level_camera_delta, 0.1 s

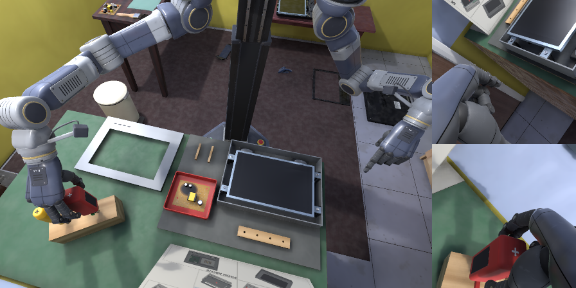R -350 544 160, 5 100 -2, 9 -3 -100, 60, tips 15 9 124, 24 84 125, 7 85 126, -10 41 64, -22 39 58. L 502 600 319, 0 100 0, 62 0 79, 72, tips 15 13 123, 15 -106 124, 6 -44 75, -10 -40 66, -21 -39 60. Base. Camera 1576, 1 86 52, 100 -1 0

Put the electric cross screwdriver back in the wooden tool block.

R500501500500495501500t499500500i500500500m499501500r500499503l501500501 L500500500500500500499t500500500i500500500m499500500r500500499l501500500 B500500500
